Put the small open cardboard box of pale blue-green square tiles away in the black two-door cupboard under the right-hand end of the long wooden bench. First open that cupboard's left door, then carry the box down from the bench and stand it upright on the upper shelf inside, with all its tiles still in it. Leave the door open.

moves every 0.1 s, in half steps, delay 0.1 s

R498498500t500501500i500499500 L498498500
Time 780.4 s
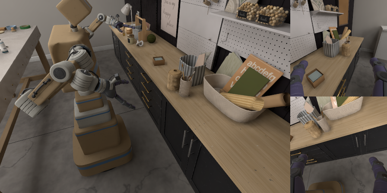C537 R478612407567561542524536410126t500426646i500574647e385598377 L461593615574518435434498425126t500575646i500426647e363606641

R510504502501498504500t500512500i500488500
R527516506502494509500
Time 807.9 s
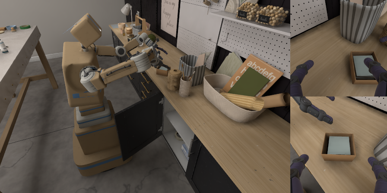C537 R528650550532567567590500456126t500428646i500571646e491592451 L537643588575557466459500409107t500562646i500438647e440633596

R514526531
R512526531
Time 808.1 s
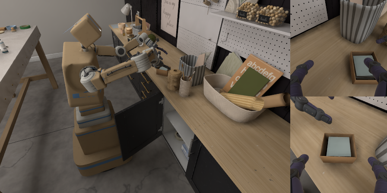C537 R529653553533567567590500456126t500428646i500571646e491593453 L537643588575557466459500409107t500562646i500438647e440633596

R512526529
R512528531t500506500i500495500
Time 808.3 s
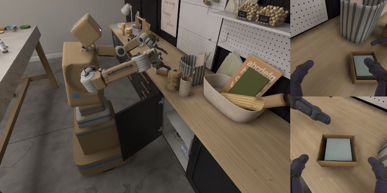C537 R531656556533567567590500456126t500428646i500571646e491595457 L537643588574558466459500409107t500562646i500438647e440633596

R512526529t500507500
R513524527t500506500i500495500
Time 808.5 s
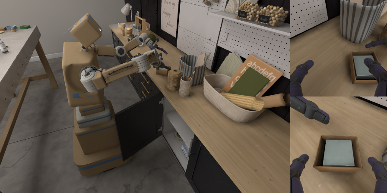C537 R533660560533567567590500456124t500430646i500570647e490598462 L537643588575557466459500409107t500562646i500438647e440633596

R510520522t500503500i500495500
R507514516i500495500
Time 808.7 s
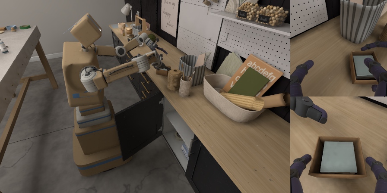C537 R534663563533567567590500456114t500435646i500566647e490601466 L537643589575557466459500409107t500562646i500438647e440633596

R502506509t500502500i500495500
Rt500503500i500495500
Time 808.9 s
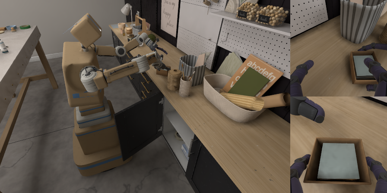C537 R536665565533567567590500456109t500436646i500562647e489603469 L537643589575557466459500409107t500562646i500438647e440633596

Rt500503500i500495500
Rt500503500i500495500
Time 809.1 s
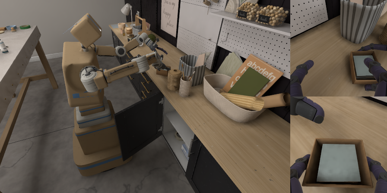C537 R535665566533566567590500455102t500439646i500558647e489603469 L537643589575557466459500409107t500562646i500438647e440633596

Rt500503500i500495500
Rt500503500i500495500
Rt500503500i500500501
Rt500500501i500498500
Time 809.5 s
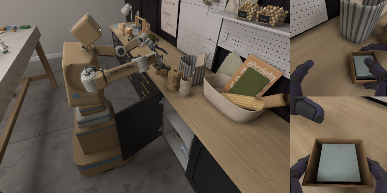C537 R536665566533566567590500455098t500442646i500556646e489603469 L537643589575557466459500409107t500562646i500438647e440633596

Rt500506501i500487501
Rt500513501i500476500
Rt500518501i500471499
hold
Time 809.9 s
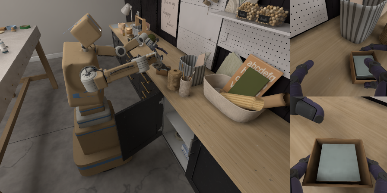C537 R536665566534566567589500455093t500444647i500554647e489603469 L537643589575557466459500409107t500562646i500438647e440633596

R496496497t500519500i500471498
R495488495
R489478492500498500500t500518500
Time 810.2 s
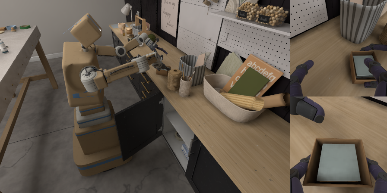C537 R535665565533567567590500456092t500444647i500554647e489603468 L537643589574557466459500409107t500562646i500438647e440633596

R477460485502492500500
R461450473502488500500
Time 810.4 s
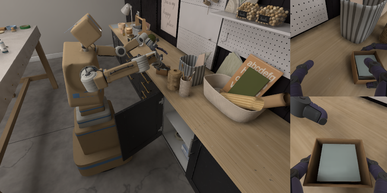C537 R534663565532567567590500457092t500444647i500554647e489602468 L537643589574557466459500409107t500562646i500438647e440633596

R453452451500488500500
R451462431500490500500
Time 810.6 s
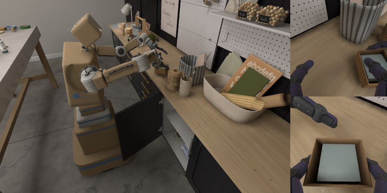C537 R529658561529566569592500461092t500444647i500554647e490598463 L537643589575557466459500409107t500562646i500438647e440633596

R459474414
R469484404
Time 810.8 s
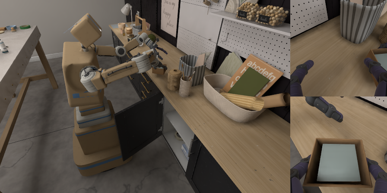C537 R524654553528566570593500464092t500444647i500554647e491595454 L537643589575557466459500409107t500562646i500438647e440633596

R474488399
R476492399
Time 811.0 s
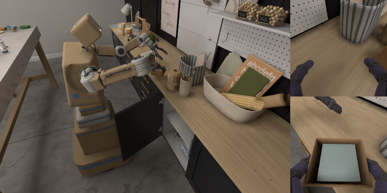C537 R521653542528566570593500464092t500444647i500554647e492593443 L537643588575557466459500409107t500562646i500438647e440633596

R478494397500502502500e484498409
R478496397498506500500e476496407
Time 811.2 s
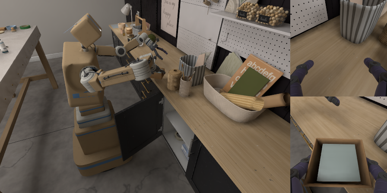C537 R519653531528566570593500463092t500445647i500554647e491592432 L537643588574557466459500409107t500562646i500438647e440633596

R480500398498506500500e472506408
R482502398500508502500e467516411
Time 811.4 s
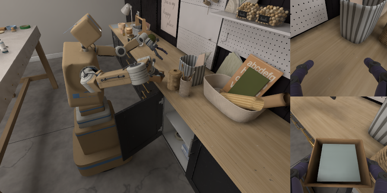C537 R517653520530566569592499461092t500445647i500554647e488592421 L537643588574557466459500409107t500562646i500438647e440633596

R483506394500510502500e460524408
R484512399498512502500e456526415
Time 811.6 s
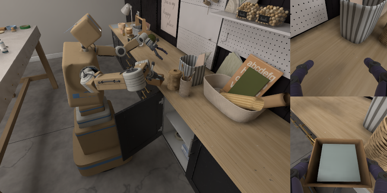C537 R515654509532566568591500458092t500445647i500554647e484593411 L537643588574557466459500409107t500562646i500438647e440633596

R489520404498518500500e456534426
R493530405500524500500e453540431
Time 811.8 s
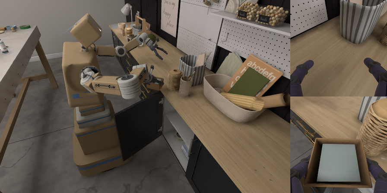C537 R514656498535566567588500453092t500445647i500554647e479596401 L537643588574557466459500409107t500562646i500438647e440633596

R496540409500528502500
R501548416500532502500
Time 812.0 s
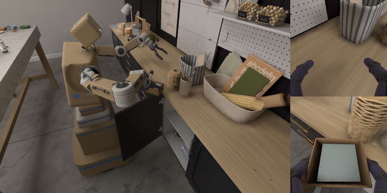C537 R514660488541565563584500445092t500445647i500554647e474601393 L537643588574558466459500409107t500562646i500438647e440632596

R504550429498534500500
R507554436498536500500
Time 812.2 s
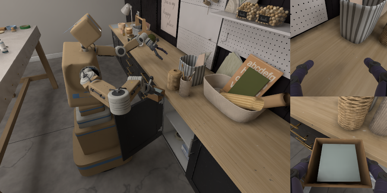C537 R514666479548566558576501435092t500445647i500554647e468606387 L537643588574558466459500409107t500562646i500438647e440632596

R512554443500536500500
R515556448500534500500
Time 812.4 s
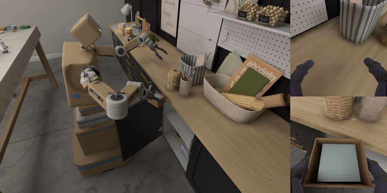C537 R516672472556566551567501426092t500445647i500554647e466610384 L537643588574558466459500409107t500562646i500438647e440632596

R520560451498536500500e505528503
R525562456498536500500e516528512
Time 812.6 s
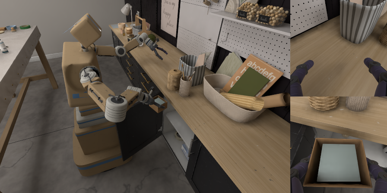C537 R518679467562566543557501418092t500445647i500554647e464613383 L537643588574558466459500409107t500562646i500438647e440632596

R537566469500532500500
R551566480500528500500
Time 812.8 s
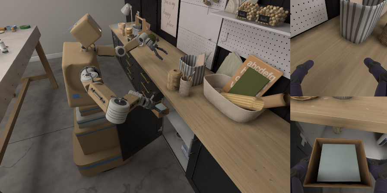C537 R522686462567566534545500411092t500445647i500554647e466616384 L537643588574558466459500409107t500562646i500438647e440633596

R559568492500524500500
R561568502500518498500
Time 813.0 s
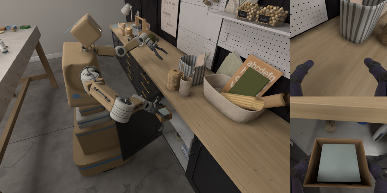C537 R528695460570567527536500407092t500445647i500554647e470619387 L537643588574558466459500409107t500562646i500438647e440633596

R556574506500510498500
R547578508
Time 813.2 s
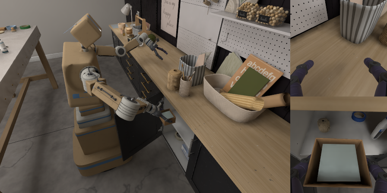C537 R535703460571566523530500405092t500445647i500554647e476622393 L537643588574558466459500409107t500562646i500438647e440633596

R537582508e533542556
R529582506500496500500
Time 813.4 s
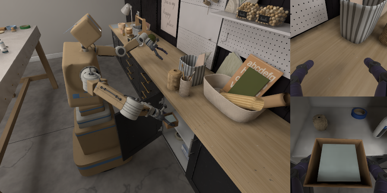C537 R540712460571566522529500404092t500445647i500554647e479626399 L537643588574558466459500409107t500562646i500438647e440633596

R522568504500494500500
R513546505
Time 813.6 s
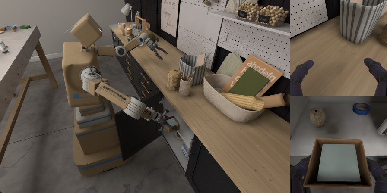C537 R543722460571567523531500405092t500445647i500554647e482631404 L537643588574558466459500409107t500562646i500438647e440633596

R505520505500498498500
R502502502
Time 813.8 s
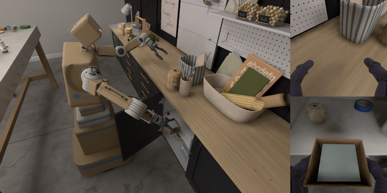C537 R545727461571567524532500405092t500445647i500554647e483635407 L537643588574558466459500409107t500562646i500438647e440633596

hold
R498494502
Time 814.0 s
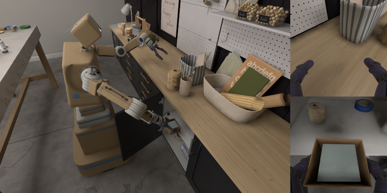C537 R545727461571566524532500405092t500445647i500554647e483636408 L537643588575558466459500409107t500562646i500438647e440633596

R501494504
R528500512
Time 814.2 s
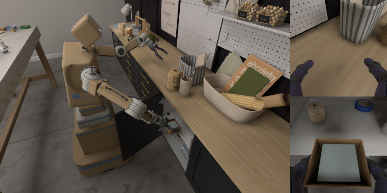C537 R545727461571566524532500405092t500445647i500554647e483636408 L537643588574558466459500409107t500562646i500438647e440633596

R557508522500502500500
R572510529
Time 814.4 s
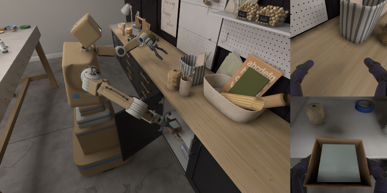C537 R550728463571566524532500405092t500445647i500554647e484636410 L537643588575558466459500409107t500562646i500438647e440633596

R570510529500502500500
R570508529
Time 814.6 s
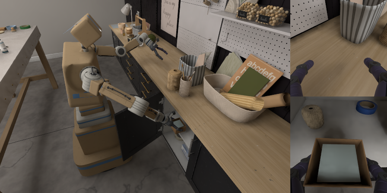C537 R558730466571566524531500405092t500445647i500554647e486639416 L537643588574558466459500409107t500562646i500438647e440633596

R566510528500504500500
R551510521
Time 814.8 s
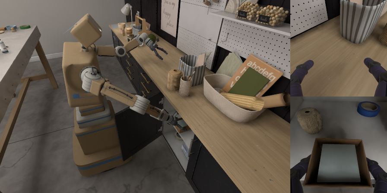C537 R565732469571566523531500405092t500445647i500554647e487642423 L537643588574558466459500409107t500562646i500438647e440633596

R536512516
R519512508
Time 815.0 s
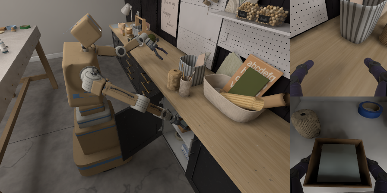C537 R571734471571566523530501405092t500445647i500554647e488645431 L537643588574558466459500409107t500562646i500438647e440633596

R507512504
R504508503
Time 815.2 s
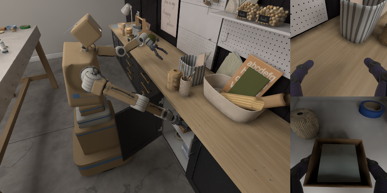C537 R573736471571566523530501404092t500445647i500554647e487648435 L537643588574558466459500409107t500562646i500438647e440633596

R500504502
hold
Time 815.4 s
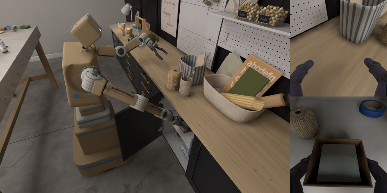C537 R573737472572566522529500404092t500445647i500554647e486651438 L537643588575557466459500409107t500562646i500438647e440633596

hold
R496502499t500513500i500478499
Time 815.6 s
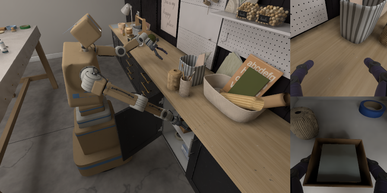C537 R573737472572566522529500404092t500445647i500554647e486651439 L537643588575557466459500409107t500562646i500438647e440633596

R496500499t500504500i500493500
R496500501t500499500i500501500
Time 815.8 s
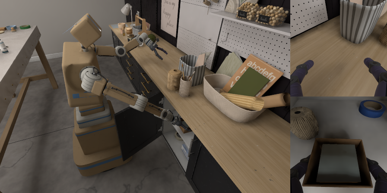C537 R574737472572566522529500404093t500444646i500553647e485651439 L537643588575557466459500409107t500562646i500438647e440633596

Rt500497500i500503500
Rt500496501i500504501
